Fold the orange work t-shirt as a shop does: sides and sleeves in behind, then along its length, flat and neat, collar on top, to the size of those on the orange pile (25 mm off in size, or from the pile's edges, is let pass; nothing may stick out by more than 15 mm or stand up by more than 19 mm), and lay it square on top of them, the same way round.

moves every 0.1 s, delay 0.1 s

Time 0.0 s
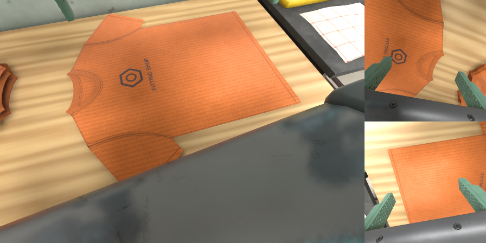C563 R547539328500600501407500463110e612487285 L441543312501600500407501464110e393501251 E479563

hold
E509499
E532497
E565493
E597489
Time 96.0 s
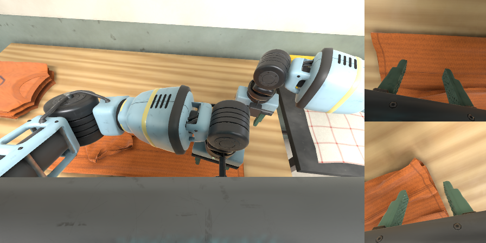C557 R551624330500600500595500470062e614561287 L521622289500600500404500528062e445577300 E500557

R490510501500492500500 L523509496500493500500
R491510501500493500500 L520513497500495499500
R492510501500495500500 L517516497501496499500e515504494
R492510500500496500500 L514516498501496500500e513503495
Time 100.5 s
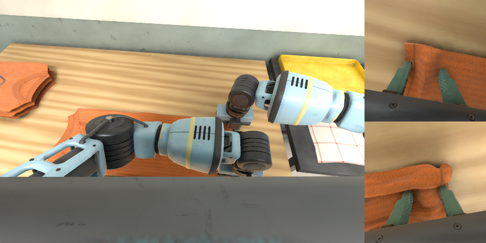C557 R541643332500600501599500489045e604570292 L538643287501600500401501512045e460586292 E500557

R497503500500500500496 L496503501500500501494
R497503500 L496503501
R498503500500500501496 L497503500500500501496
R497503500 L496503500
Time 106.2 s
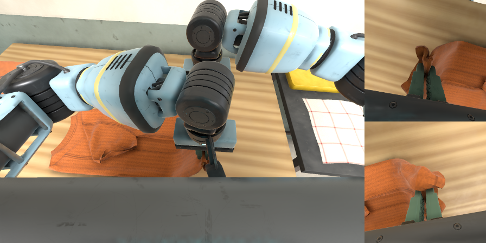C557 R516600334510599499599490489006e582550305 L513601289510600499401510511007e433563306 E500557

R499500501 B503523500
B503526500
B503529500
B503531500
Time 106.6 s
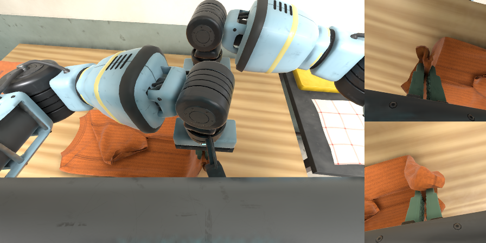C557 R516600334510600499599490489006e582550305 L513601289510600499401510511007e433563306 E500557

B503533500
B504534500
B504536500
B504537500
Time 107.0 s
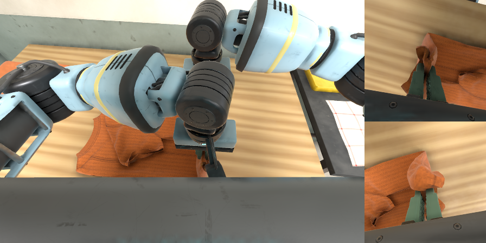C557 R516600334510599499599490489006e582550305 L513601289510600499401510511007e433563306 E500557

B504537500
B504538500
B504538500
B504538500
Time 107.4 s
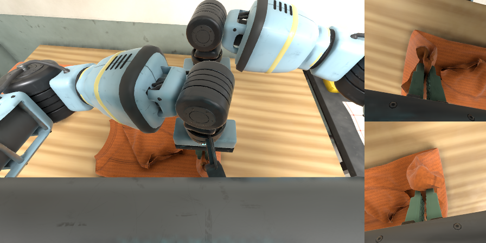C557 R516600334510599499599490489006e582550305 L513601289510599499401510511007e433563306 E500557

B504537500
B504535500
B504534500
B504533500
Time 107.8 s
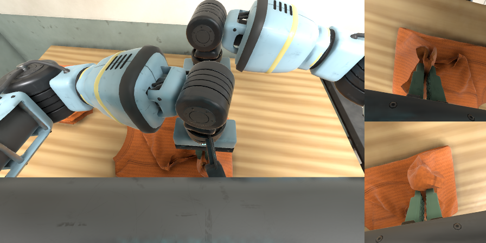C557 R516600334510599499599490489006e582550305 L513601289510599499401510511007e433563306 E500557

B503531500
B503528500
B503525500
B502523500
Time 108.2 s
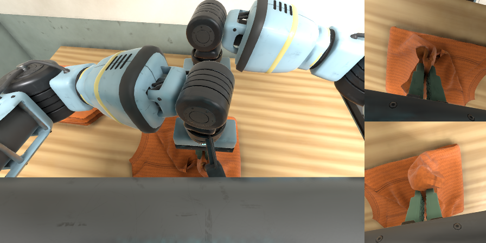C557 R517600334510599499599490489006e582550305 L513601289510599499401510511007e433563306 E500557

B502520500
B502517500
B502513500
B501509500
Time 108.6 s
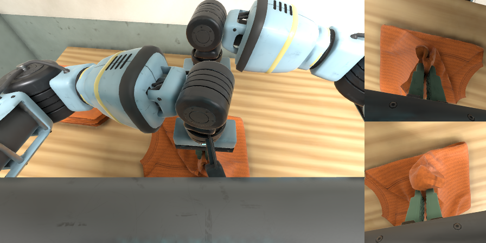C557 R517600334510599499599490489006e582550305 L513601289510599499401510511007e433563306 E500557

B500506500
hold
hold
hold
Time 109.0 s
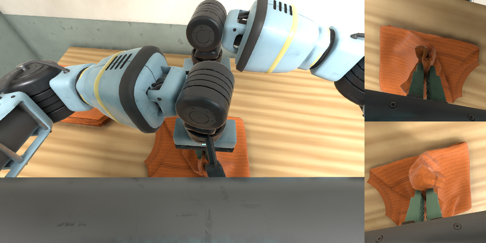C557 R516600334510599499599490489006e582550305 L513601289510599499401510511007e433563306 E500557

hold
hold
hold
hold
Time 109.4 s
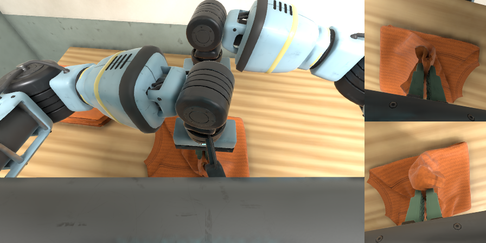C557 R516600334510599499599490489006e582550305 L513601289510599499401510511007e433563306 E500557

hold
hold
R497503500500500499500 L497503500500500499500
R495507501500500497500 L494507500500500498500
R492511501500500496500 L492511501499500496500
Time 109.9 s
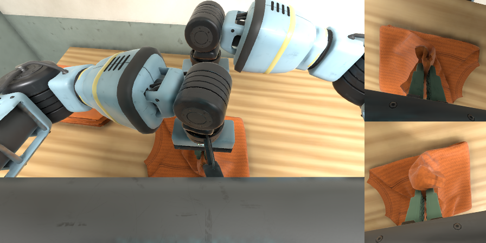C557 R515601334511599499599489489006e581550306 L512602289511599499401511511007e432563306 E500557

R489513501501499495500 L490513502499500495500
R488517501501499494500 L487516501499500494500
R486519501501500493500 L485519501499500493500
R485521502501500492500 L485521501499500492500
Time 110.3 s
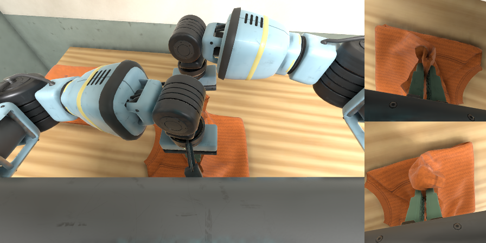C557 R511608335519598500598481489006e574552307 L507608289519598498402519511007e423568303 E500557

R485520502501499492500 L485521501499500492500
R486521501501499492500 L485521501499500492500
R487521501502499492500 L486521501499500492500
R486521502502499492500 L486521501499500492500
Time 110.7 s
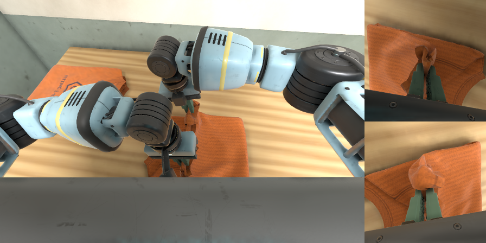C557 R504617335531595501595469490006e561556307 L500618290530595497405530511007e409576297 E500557

R486520502501499492500 L486520501499500492500
R488520501501499492500 L487520501499500493500
R490519501502499493500 L489520501499500493500
R491518501502499494500 L491519500499500494500
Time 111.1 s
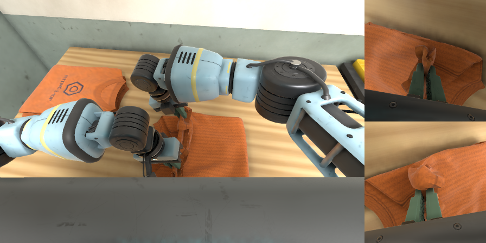C557 R499626336542591503590458490006e547560305 L494627291541591496409541510007e396581288 E500557

R492517501501499495500 L492518500499500495500
R494515500501499496500 L494515501499500496500
R496514500501499497500 L496513501499500496500e491501491
R497511501501499498500 L497511500500500497500e493501493
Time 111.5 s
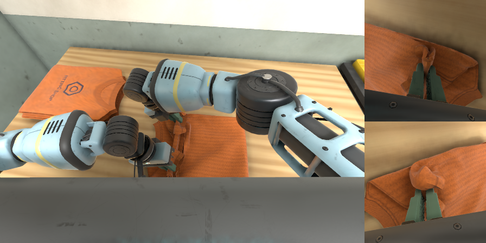C557 R496634336548587505587452490006e537565302 L491634291547588495413547510007e389585281 E500557

R497508500500500498500 L497508500500500498500e495502495
L498505499
hold
R500500501
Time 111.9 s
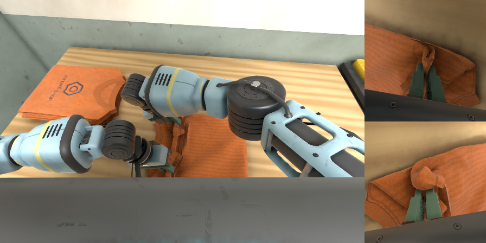C557 R495636336550586505586450490006e533567299 L490637291549587494414550510007e387585278 E500557

hold
R500500500
hold
hold
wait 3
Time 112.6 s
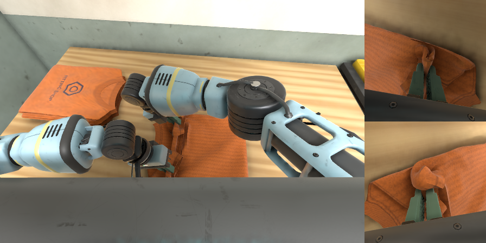C557 R495636336550586505586450490006e533567299 L490637291549587495414549510007e387585278 E500557

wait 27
R500500500500500500514 L500500500500500500513
R500499500500500502500 L501499500500500502500
R501498500499500504519 L501498500501500504519
R501498500499501507500 L501497500501500506500
R501498499499501509512e520494508 L501497500501500509512
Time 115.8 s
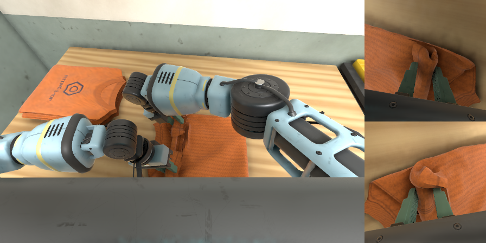C557 R495636336547588504588453491030e535566300 L490637291546588495412547510030e389585280 E500557

R501497499499501511500 L501497501501500511500
R501497500499501511513 L501497501501500511513
R501498500499501512500 L501497500501499512500
R501498500498501512513 L501497500502500512513
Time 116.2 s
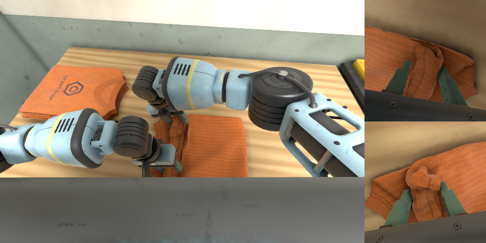C557 R495635336533594503594467490055e545565304 L491636291533594496406533510055e395584286 E500557

R502498500498501512500 L501498500502500512500
R501498500499500513512 L501498501501500512512
R501499500499500513500 L501498500501500512500
R501500500499500511510 L500498500501500512510
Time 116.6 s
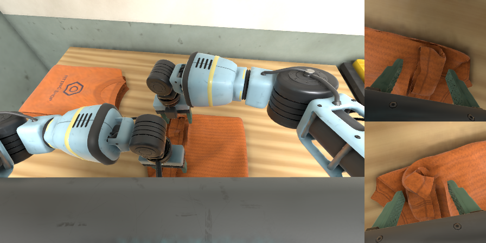C557 R496634336515599501598485489080e557566305 L491635291515599498402515511080e405582292 E500557

R500500500500500509500 L500499500501500509500
R500499501500500506500 L500500500501500506500
R500499501500500503500 L500500500
L500500500500500501500
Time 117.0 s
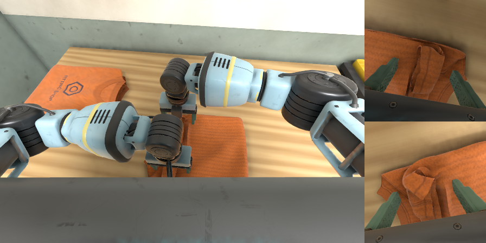C557 R496633336501600500599499489090e565567305 L491634291501600500401501511090e413581296 E500557

hold
hold
R500498499 L500497500e501495503
R501495499500500500485 L501495500500500500485
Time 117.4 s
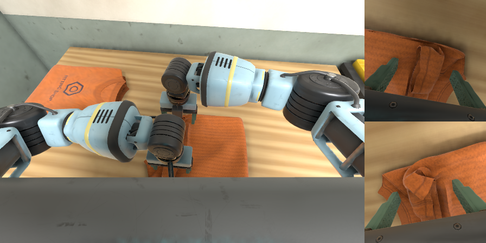C557 R496633336500600500599500489090e565568305 L491634291500600500401500511090e414581296 E500557

R502492500500500501500 L502492500500500501500
R502490501500500501466 L502490500500500501464
R503490500500500501500 L503491500500500501500
R504492499500500501467 L504493499500500501467
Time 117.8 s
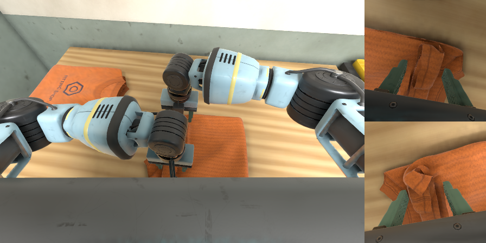C557 R496629336499600501599501489054e567566305 L492630291499600500401499511054e415579297 E500557

R506496499 L507496499500500501500
R509498499500500502476 L510498499500500502476
R512500499 L512500499
R514502498500500502500 L514502499501500502500
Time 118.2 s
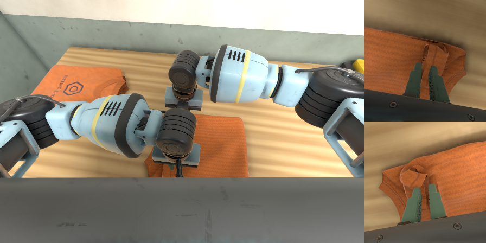C557 R500627336497600501599503489013e571565305 L496628290497600500401497511012e420578299 E500557

R512503498 L512503499
R510504499 L510503499
R507507500 L507508499
R505512499 L505512500
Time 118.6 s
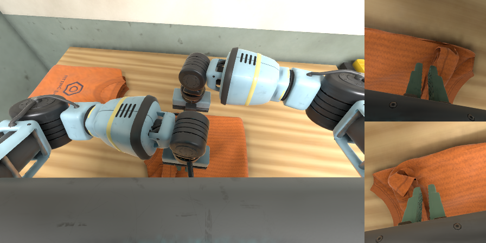C557 R505629335495600501599505489013e577566303 L501630290495600501401495511012e426579300 E500557

R503514499 L503514500
R502514500 L502513500
R501512500e499502499 L501512500
R500510500 L500510500
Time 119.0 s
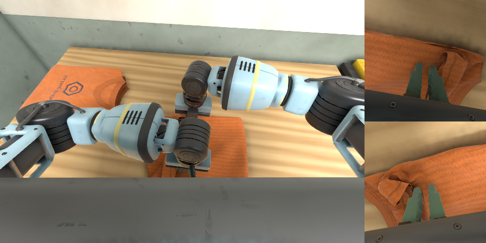C557 R506635335496600501599505489013e578569302 L502636290495600501401495511012e427582298 E500557

R499508500 L500508499
R500508499 L499508499
R500506500 L500506500
R500505500 L500504501
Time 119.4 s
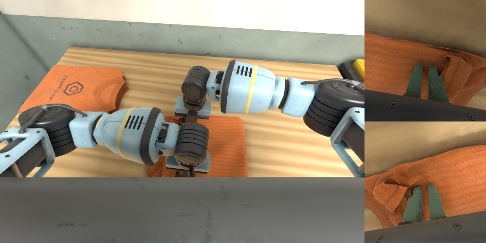C557 R506639335496600501599505489013e577570302 L502640290495600501401495511012e427583297 E500557

hold
L500501500
hold
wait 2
R500502501 L500502500
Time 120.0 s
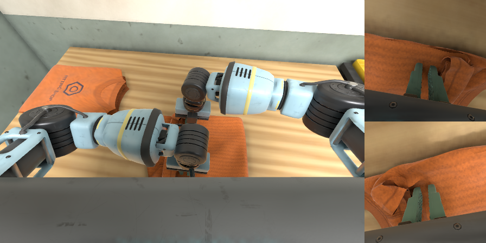C557 R506640335496600501599504489013e577571302 L502641290495600501401495511012e427584297 E500557

R500503501 L500503500
hold
R500501500 L500501500
hold
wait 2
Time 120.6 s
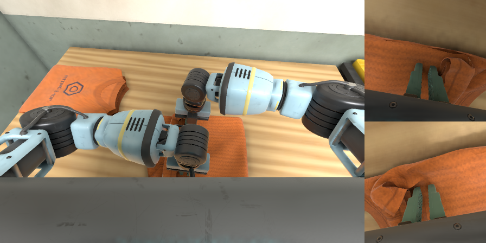C557 R506640335496600501599504489013e577571302 L502641290495600501401495511012e427584297 E500557

R500502500 L500502500
R500503500 L500503500
R500503500 L500503500
hold
hold
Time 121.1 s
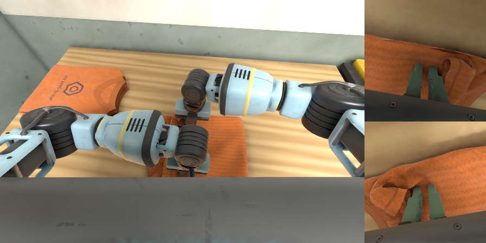C557 R506641335496600501599504489013e577572302 L502642290495600501401495511012e427585297 E500557

hold
R500502500500500501507 L499501500500500501507
R498501500500500503500 L498501501500500503500
R497501500500500504512 L497501501500500504508
R497501500500500503500 L496501501
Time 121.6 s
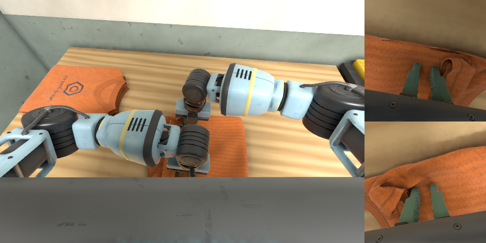C557 R505641335493600501599507489026e577572302 L502642290493600501401493511025e428584297 E500557

R496502500500500501508 L496502501500500501508
R495502501 L494502501500500500500
R496502501500500499507 L495502501500500499508
R495502500500500499500 L495502501
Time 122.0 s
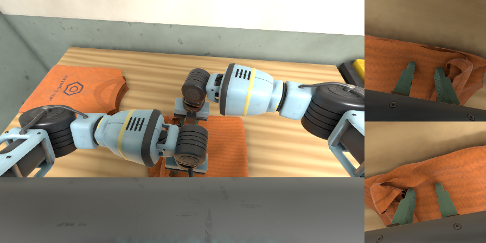C557 R504641336492600501599508489041e577572302 L500642290492600501401492511040e427584297 E500557

R496502500500500499508 L495502500500500499508
R496502500500500499500 L495502501
R496502501499500499508 L495502501500500500508e495497501
R495501501 L495502500500500500500
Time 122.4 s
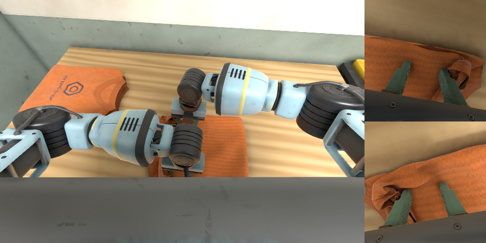C557 R502641336494600501599506489056e574572302 L498642291494600501401494511056e424584297 E500557

R496502501500500500507 L495502500499500500507
R495502501 L494502501499500500500
R496502500500500499508 L495502501500500500508
R495501500 L495502501
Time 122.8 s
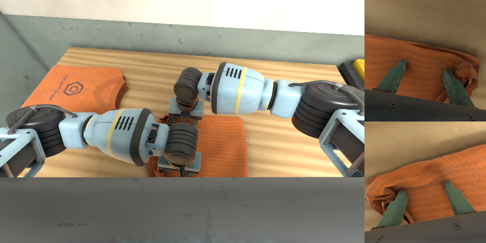C557 R500641336494600501599506489071e572572303 L496642291495600500401495511071e421583297 E500557

R496502501500500500508 L495502501500499500508
R495501501 L494502501
R496502501500500500507 L495502500500500500508
R495502501 L495501501
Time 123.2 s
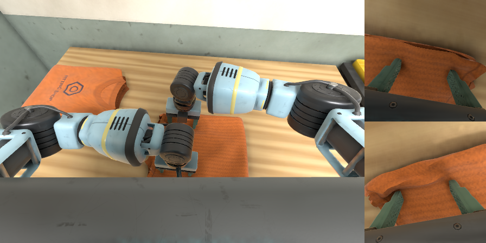C557 R498640336495600500599505489086e569572303 L494642291496600501401496511086e419583296 E500557

R496502500500500500508 L495501501500500501507
R496501500 L494502501500500501500
R496501501500500500508 L495502501500500500508
R495501501 L495501501
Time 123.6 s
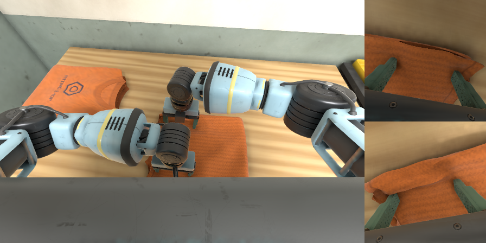C557 R496640336496600500599504489101e567572303 L492642291496600501401496511101e417583296 E500557

R495502501500500500507 L495501500500500501508
R495501500 L495502501500500501500
R496501500 L495502501
hold
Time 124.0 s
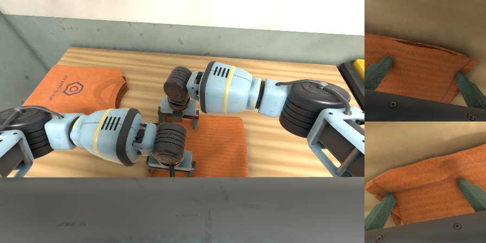C557 R494640336497600500599503489110e565572303 L490642291497600501401497511110e415583295 E500557

hold
hold
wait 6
R499497500 L498497500
R498492501 L498492500
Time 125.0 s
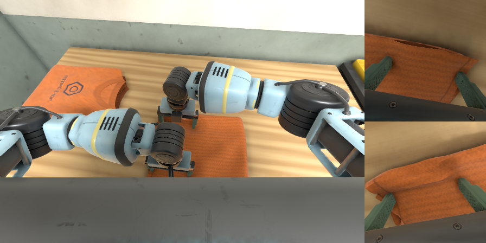C557 R494640336497600500599503489110e564572303 L490642291497600501401497511110e414583295 E500557

R498487501 L499487501
R499483500 L499483501
R500480500 L500481500
R501479501500500501500 L501479499500500501500
